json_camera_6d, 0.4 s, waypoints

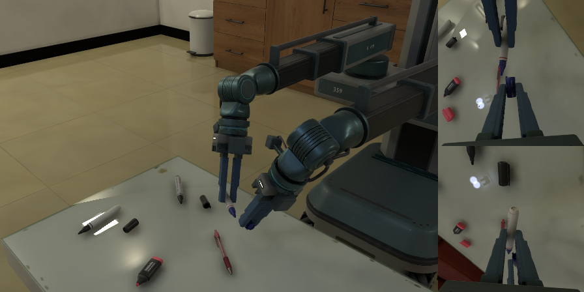R 19 113 897, -9 100 3, 95 7 30, 14. L 63 151 822, -38 64 66, 88 3 48, 17. Camera 1049, 0 -88 -48
{"right": {"position": [0.019, 0.113, 0.897], "rotation": [-0.296, -0.058, 0.953, 0.951, 0.071, 0.300], "gripper": 0.014}, "left": {"position": [0.063, 0.151, 0.822], "rotation": [-0.285, -0.765, 0.578, 0.879, 0.033, 0.476], "gripper": 0.017}}

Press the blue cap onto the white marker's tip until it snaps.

{"right": {"position": [0.028, 0.108, 0.891], "rotation": [-0.393, -0.092, 0.915, 0.895, 0.189, 0.404], "gripper": 0.000}, "left": {"position": [0.057, 0.153, 0.806], "rotation": [-0.107, -0.765, 0.635, 0.895, 0.204, 0.397], "gripper": 0.000}}
